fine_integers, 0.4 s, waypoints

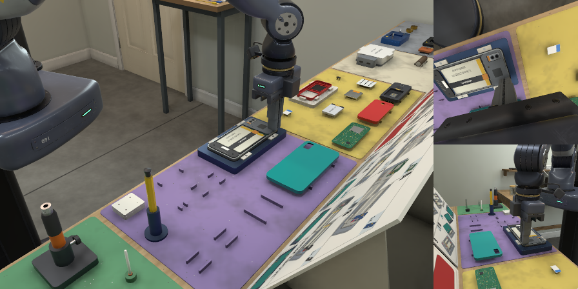R 555 241 39, 2 -1 -100, 32 95 -1, 2. Base. Camera 713 -456 449, -33 77 -55, 92 38 -1
55510,24133,3871,5053,30801,-141,224,0,0,0

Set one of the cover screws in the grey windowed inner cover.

55505,24113,4107,5058,30796,-107,596,-6,-17,-1
